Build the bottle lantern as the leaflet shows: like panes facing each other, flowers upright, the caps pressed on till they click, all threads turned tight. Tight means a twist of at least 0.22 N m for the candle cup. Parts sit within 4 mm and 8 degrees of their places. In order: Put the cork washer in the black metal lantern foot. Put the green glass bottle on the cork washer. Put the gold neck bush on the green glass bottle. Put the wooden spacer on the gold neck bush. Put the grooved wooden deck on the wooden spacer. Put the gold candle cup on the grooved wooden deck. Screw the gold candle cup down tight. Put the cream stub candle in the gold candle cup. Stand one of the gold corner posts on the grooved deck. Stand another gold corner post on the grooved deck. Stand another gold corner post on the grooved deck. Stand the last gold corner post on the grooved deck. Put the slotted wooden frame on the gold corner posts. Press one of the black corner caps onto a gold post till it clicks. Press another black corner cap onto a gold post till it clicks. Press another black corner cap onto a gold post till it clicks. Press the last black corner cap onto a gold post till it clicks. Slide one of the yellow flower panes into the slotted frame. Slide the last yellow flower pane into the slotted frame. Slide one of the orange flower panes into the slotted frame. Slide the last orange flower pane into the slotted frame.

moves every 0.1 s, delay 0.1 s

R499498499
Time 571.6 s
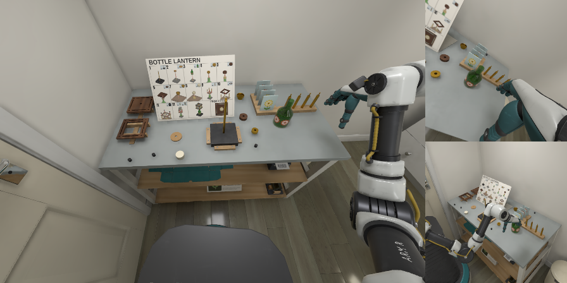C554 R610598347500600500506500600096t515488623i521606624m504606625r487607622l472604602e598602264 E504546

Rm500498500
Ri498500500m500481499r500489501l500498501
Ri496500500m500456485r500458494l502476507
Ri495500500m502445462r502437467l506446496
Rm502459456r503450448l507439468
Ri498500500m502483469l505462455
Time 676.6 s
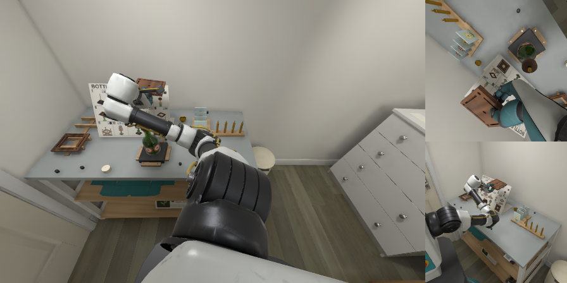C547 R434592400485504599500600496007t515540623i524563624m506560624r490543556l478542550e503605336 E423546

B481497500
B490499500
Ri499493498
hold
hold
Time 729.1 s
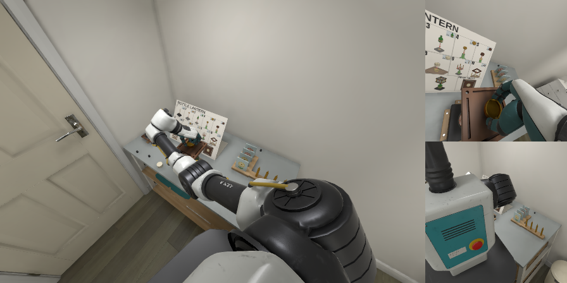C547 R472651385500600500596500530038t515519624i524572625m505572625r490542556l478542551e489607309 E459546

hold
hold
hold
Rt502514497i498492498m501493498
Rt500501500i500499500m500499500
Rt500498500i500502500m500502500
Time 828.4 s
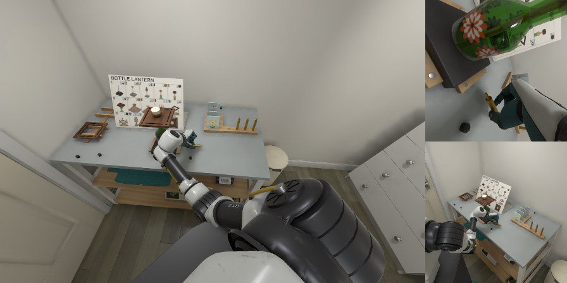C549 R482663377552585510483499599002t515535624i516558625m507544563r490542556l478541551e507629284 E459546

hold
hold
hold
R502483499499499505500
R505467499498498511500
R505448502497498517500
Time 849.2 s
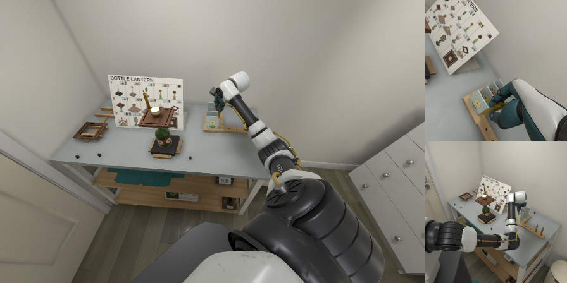C550 R515625410499600502457498590005t515535624i525554626m506557625r489542558l478541552e557605319 E459546

R451468488500512500500
R451469488500513500500
R450470488500513500500t502507498r500500499
R450472488501513500500
R449472487501513500500
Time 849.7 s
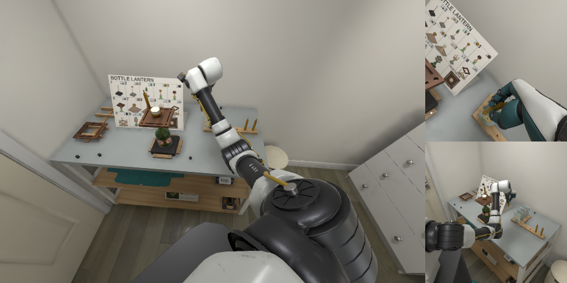C550 R490609404499600502479498598005t515535624i525554626m506557625r489542558l478541552e525607320 E459546

R449473487501513500500
R450474487501513500500
R455478489501511500500
R463482491501510500500
R477488494
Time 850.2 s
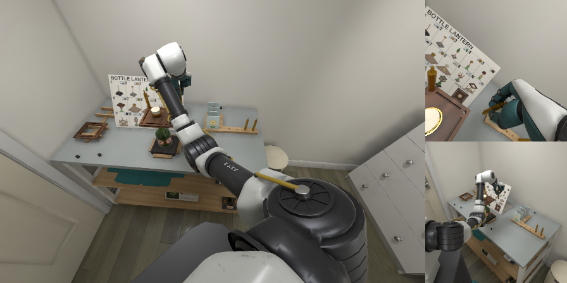C550 R466598399499600504500496600005t516535624i525554626m506557625r490542557l478541552e496598316 E459546

R489494496
R498498498500501500500
R500498499
hold
hold
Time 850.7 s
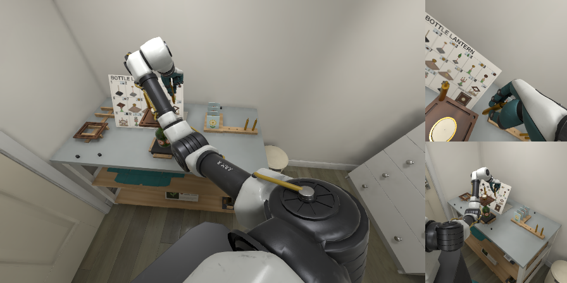C550 R460595397500600504505496600005t516535624i525554626m506557625r490542557l478541552e490594314 E459546

hold
hold
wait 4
R497501495
R494505492
R491508490499500500500
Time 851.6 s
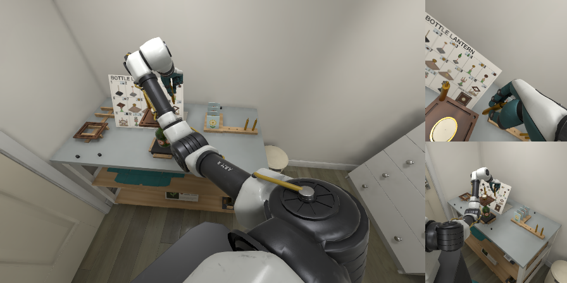C550 R459596397500600504505496600005t516535624i525554626m506557625r490542557l478541552e490594314 E459546

R491507492
R494507494
R498507497
R500505498
hold
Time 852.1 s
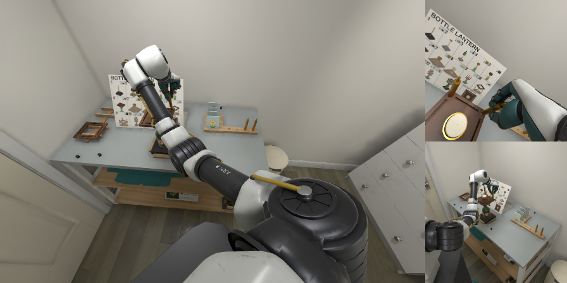C550 R457600394500600503506497600005t516535624i525554626m506557625r490542557l478541552e489597311 E459546

R500499498
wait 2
R500499499
R500500499
R500501499
R500501499500500501500
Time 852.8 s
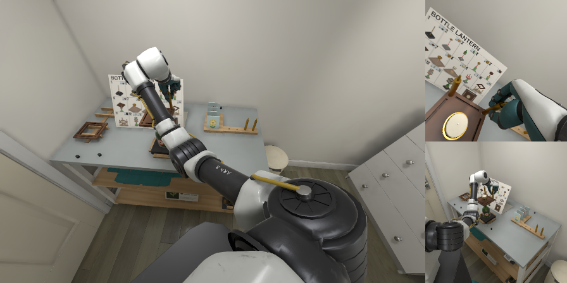C550 R457601394500600503506497600005t516535624i525554626m506557625r490542557l478541552e489597311 E459546

R500503499
R500504498
R500505498
R500504498
hold
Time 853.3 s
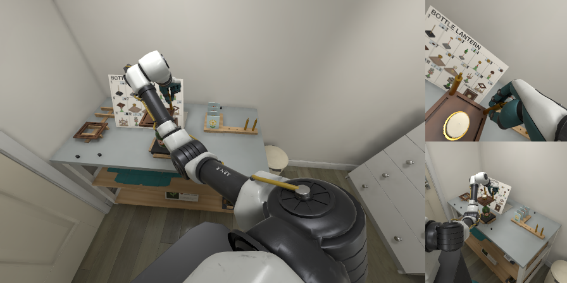C550 R457604394499600503505497600005t516535624i525554626m506557625r490542557l478541552e490599310 E459546

hold
hold
Rt500504499i499498499m500498499
Rt501500500i500499500m500499500
Rt500498500i500502500m500502500
Rt500496500i500504500m500505500
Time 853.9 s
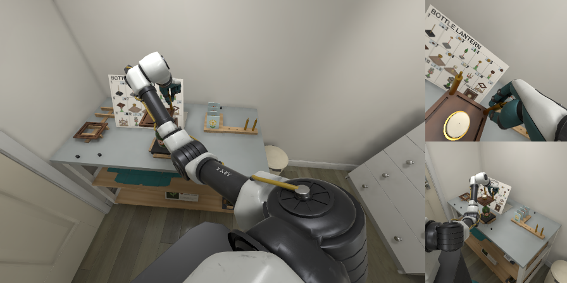C550 R457604395499600503506497600007t516534624i525554626m506557625r490542557l478541552e490599310 E459546

Rt500494500i501512500m500507500r500500502l500500502
Ri499510499l501498503
Rt500499500i499506499r500498506l500499503
Ri499501500r500499505l501498503
R499493498r500499505l501499503
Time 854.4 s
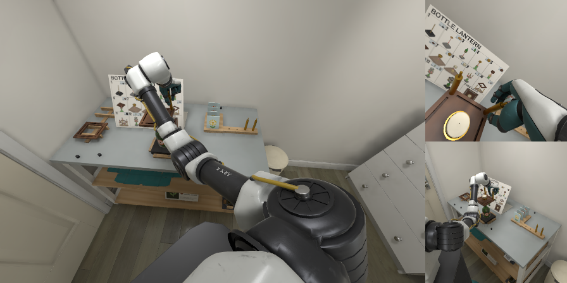C550 R457605394499600503506497600021t516529624i524565625m506564625r490541562l478540555e490599310 E459546

R499484499r500500502l501499503
R499474499r500500502
R500467498l500500502
R501465498
R500467498
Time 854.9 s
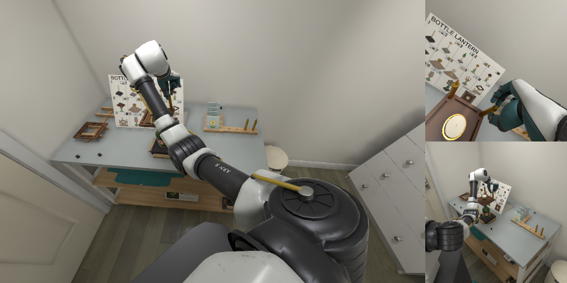C550 R456595394499600503506497600020t516530624i524565626m506564625r490540566l478539559e488595312 E459546

R500476498
R500485498
hold
R500496499
hold
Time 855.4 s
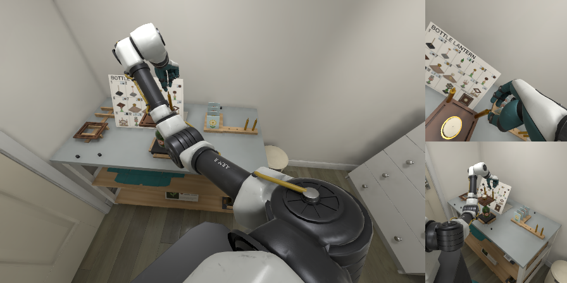C550 R457587394499600503506497600020t516530624i524565626m506564625r490540566l478539560e486589314 E459546

hold
hold
R513493501500497500500t499496500i500504500m500504500
R529489504500493499500
R546491508500490500500i500503500
R554500510499489500500
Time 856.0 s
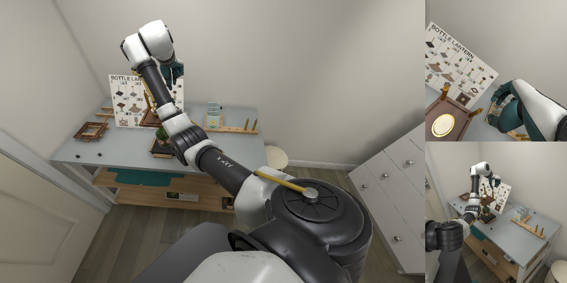C550 R463585396500600503500497600026t515526624i524568626m506568625r490540566l478539560e490590316 E459546

R557509511499488500500
R556515510500488499500
R554520509500488500500
R553523509500488500500
R553526509500488500500
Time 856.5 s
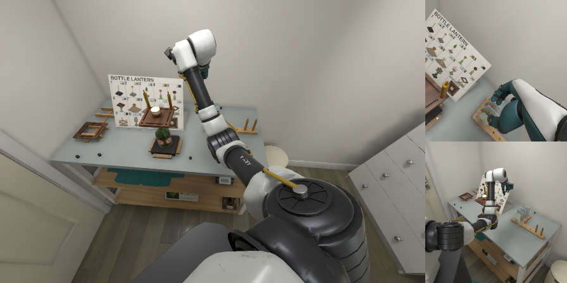C550 R487591401499600502482498598027t515526624i524568626m506568625r490540566l478539560e515598324 E459546

R552528509500489500500
R551530509499489500500
R549530509499489500500
R549530509500489500500
R549531508500489500500
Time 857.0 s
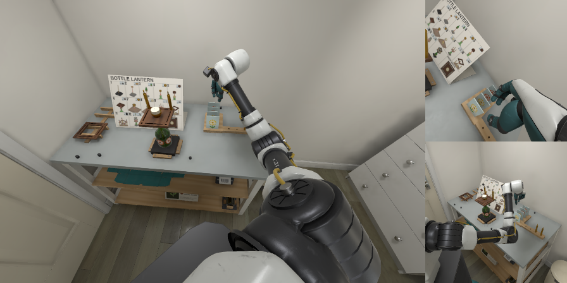C550 R514607407500600501462499593027t515526624i524568626m506568625r490540566l478539560e553600324 E459546

R549531508500489500500
R549532509500489500500
R549532509500490501500
R549532509500490501500
R549531509500490500500
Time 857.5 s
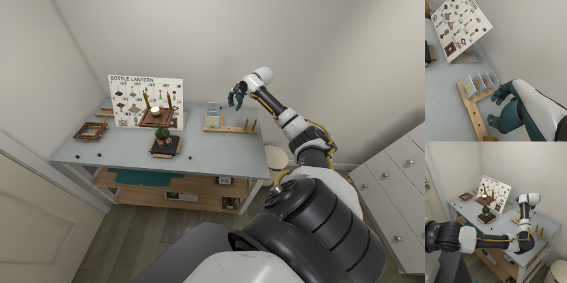C550 R537623412500600500446500584027t515526624i524568626m506568625r490540566l478539560e579588318 E459546

R548530509500489500500
R542527507500491500500
R534523505500492500500
R521514502500495499500
R509506500
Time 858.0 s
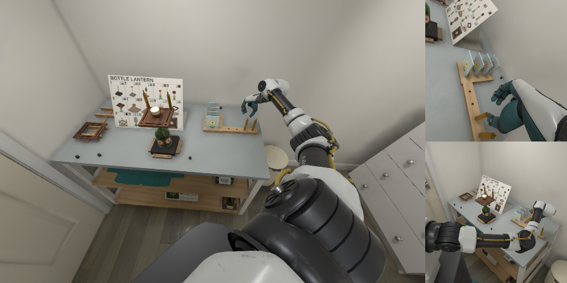C550 R558637417499600500434500575027t515526624i524568626m506568625r490540566l478539560e580586319 E459546

hold
hold
hold
hold
R500508497
R500519497
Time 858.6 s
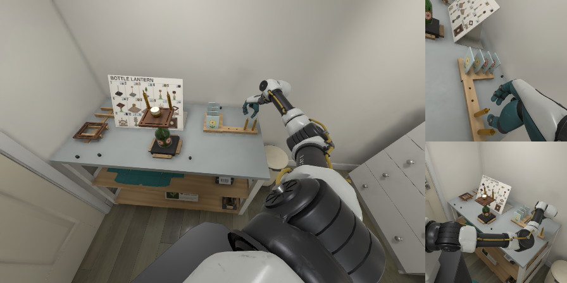C550 R559638417500600500433500574027t515526624i524568626m506568625r490540566l478539560e578587320 E459546

R500528497
R499530498
R499528498
R499525497
R500515498
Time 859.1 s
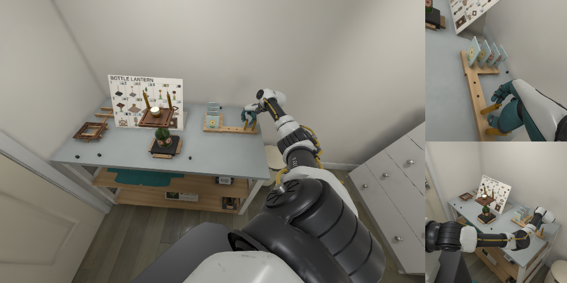C550 R559652417500600499433500575027t515526624i524568626m506568625r490540566l478539560e572592321 E459546

R500507498
hold
R500498497
hold
hold
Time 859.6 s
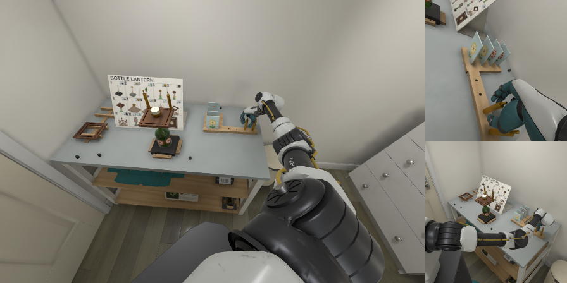C550 R559656417500600500433500574027t515526624i524568626m506568625r490540566l478539560e569594322 E459546

hold
hold
hold
R499497497
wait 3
Rt500505500i500494500m500495500
hold
Rt500505500i500494500m500495500
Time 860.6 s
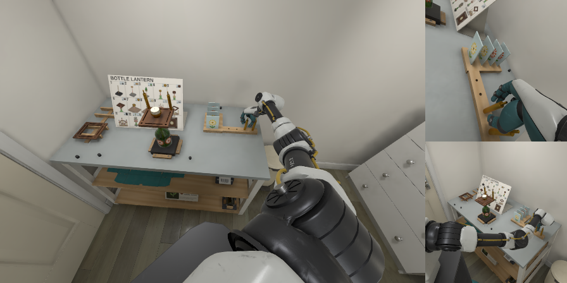C550 R559656417500600500433500575026t515527624i524567626m506567625r490540566l478539560e569594321 E459546

Rt500504500i500494500m500495500
Rt500503500i500494500m500495500
Rt500504500i500493499m500495500
Rt500504500i500493499m500495500
Rt500504500m500495500
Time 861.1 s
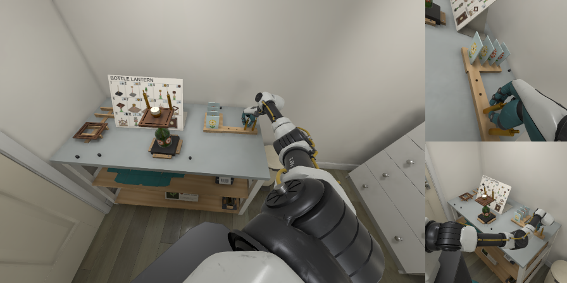C550 R559656417500600500433500575011t515533624i524558626m506559625r490540566l478539560e570594321 E459546

Rt500499500i499500500m500495500
Rt501505499i499498499m500499499l501500499
R500498497t501510497i498496498m500498498r500500497l501500498
Rt501508498i499497499m500500499l501500497
R500494497t501506498r500500497
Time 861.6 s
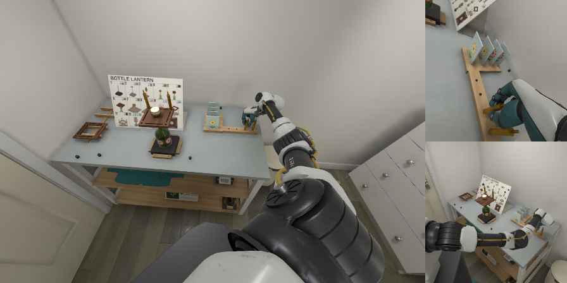C550 R559656417500600500433500575006t515534625i524555625m507556625r490540565l479539559e570594321 E459546

R500489497m500498499r500500497l500500498
R500484498i499496499l500501498
R500483497
R499484497r500501498l500501498
R499488497
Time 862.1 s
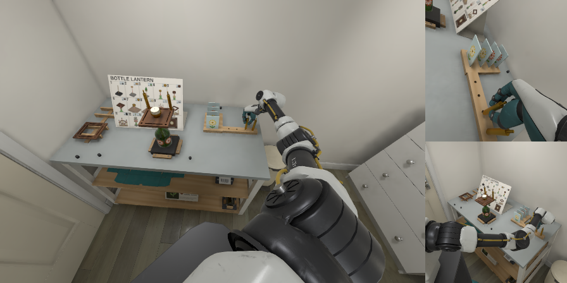C550 R559652416500600500433500575006t515535624i524556626m507556625r490540561l479540555e572592320 E459546

R499493498
Rr500501499
hold
Ri499495498r500501499
Rt500506498l500501499
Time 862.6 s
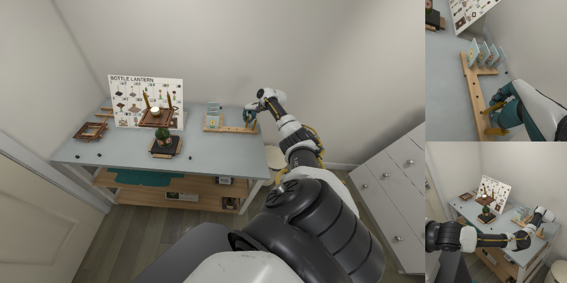C550 R559649417500600500433500575006t515534624i524556626m507556625r490542559l478540554e574591320 E459546

R500497497
R500492497i499496499m499497499r500500499e498495501
R500483498501500500500t501507499e496487501
R500473498e495478502
R499468497e494474502
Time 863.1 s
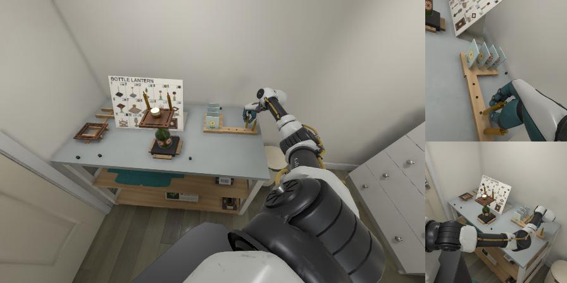C549 R559649417500600500433500574006t514534624i524555626m506556625r490542558l478541553e574590320 E459546

R499467496e494473502
R499470497e493474503
R500475498e491475503
R499484498e487478504
R500492497e490488504
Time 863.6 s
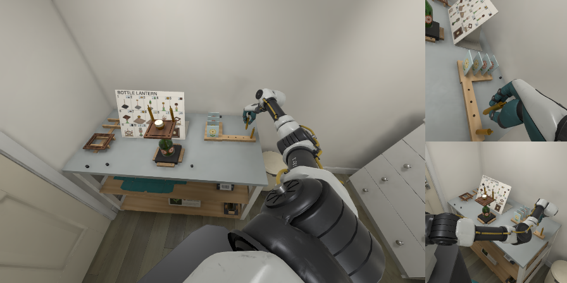C548 R556648420500600500433500574006t514535625i524556626m506556625r490542558l478541553e569592324 E459546

hold
hold
R500497498500500500500
R500495498
hold
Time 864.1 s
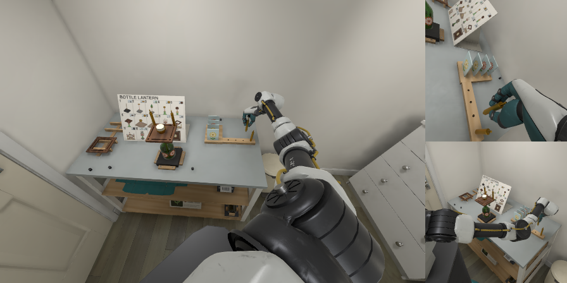C548 R555651421500600500433500574006t514535625i524556626m506556625r490542558l478541553e567593324 E459546

R492492494500498500500
R481488487500496500500
R468481479500493500500
R460478472500491500500
R455475469500489501500
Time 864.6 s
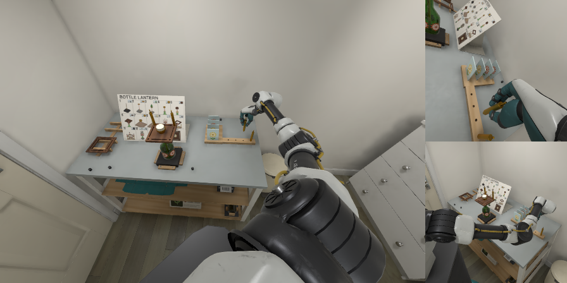C548 R549648417500600500430500571006t514535625i524556626m506556625r490542558l478541553e572594321 E459546

R452474468499488501500
R453474470499489501500
R452474470499489501500
R453475470500489501500
R453475470499488501500
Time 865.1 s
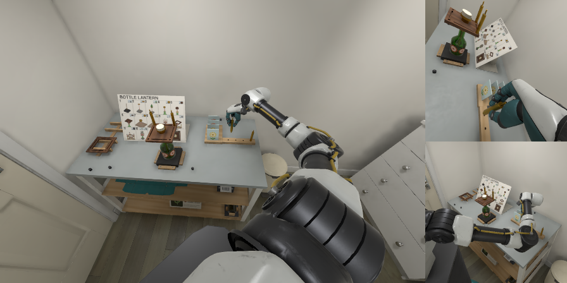C548 R527636403500600499418500557006t514535625i524556626m506556625r490542558l478541553e580590317 E459546

R453475470499488500500
R452476471499489500500
R451477472500489501500
R450478473500488501500
R449478474499488501500
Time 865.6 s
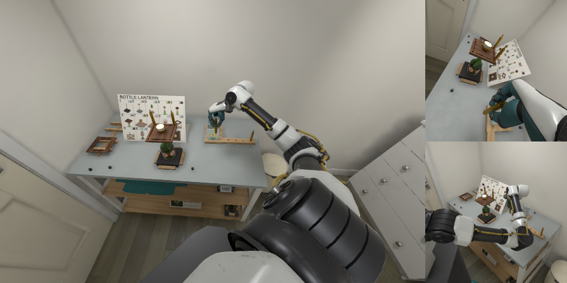C548 R505626389499600498409500541006t514535625i524556626m506556625r490542558l478541553e573597319 E459546

R447480475499488500500i499495498l501500499
R447482477499488500500
R446484478500488500500
R446485479500488501500
R445487480500488501500
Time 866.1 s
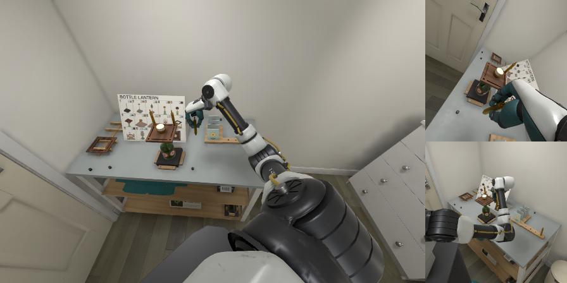C548 R480617378499600497402499522006t514535625i524555626m506556625r490542558l479541552e545610321 E459546

R444489482499488500500
R443490484499488500500
R442492487500488500500
R441495488500487501500
R442498490500488501500
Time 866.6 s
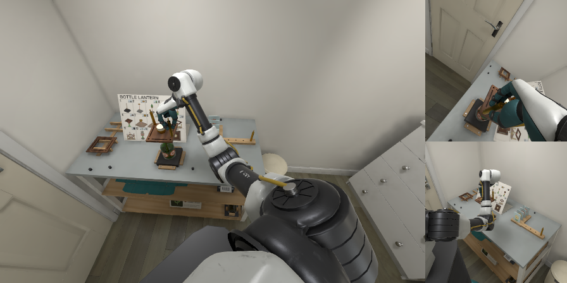C548 R453613370499600496400499502006t514535625i524555626m506556625r490542558l479541552e511610318 E459546

R441499492500488501500
R446500495500489501500
R453501496500490500500
R468501498501494500500
R483500499501497501500
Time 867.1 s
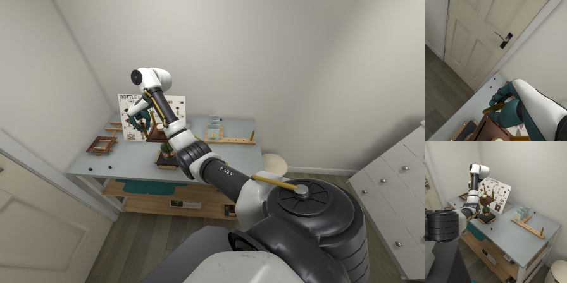C548 R427614367499600495402498482006t514535625i524555626m506556625r490542558l479541552e489597315 E459546

R495499499
R500498499
hold
hold
hold
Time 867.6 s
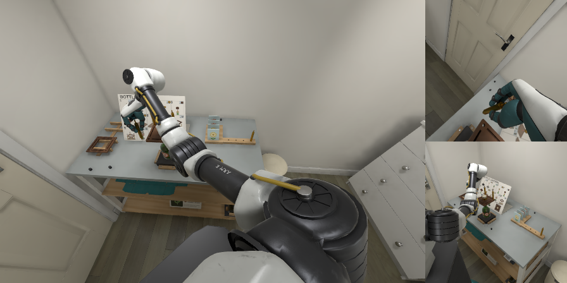C548 R423614367499600495402498479006t514535625i524555626m506556625r490542558l479541552e486594314 E459546

hold
hold
R501499499
hold
R500499499
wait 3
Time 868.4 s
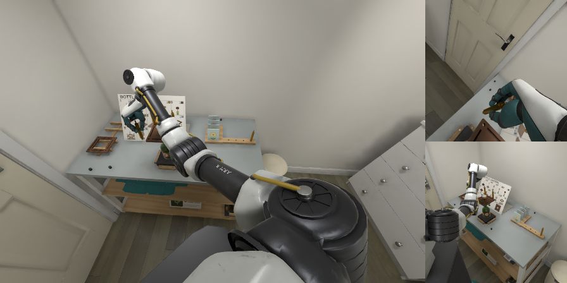C548 R423614367499600495402498479006t514535625i524555626m506556625r490542558l479541552e486594314 E459546

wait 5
R503501504501500499500
R506505511502500498500t502507498m500499499
R509507515503500498500
R508507514503500498500
R505506508
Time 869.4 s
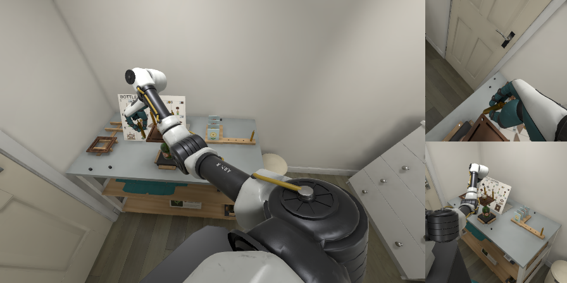C548 R424616371500600497402500479006t514535625i524555626m506556625r490542558l479541552e487593316 E459546

R501506502
R500505498
hold
R500499498
hold
